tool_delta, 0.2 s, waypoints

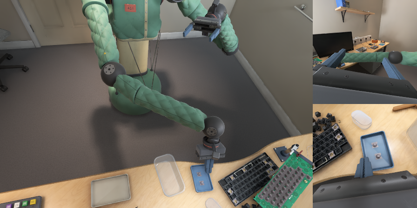R 291 802 243, 7 83 -56, -99 0 -13, 2. L 214 453 703, -54 7 -84, -81 23 54, 110. Camera 822, 6 81 59, 100 -8 0

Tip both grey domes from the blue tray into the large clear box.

R507500491500499501498 L500500500500500500500
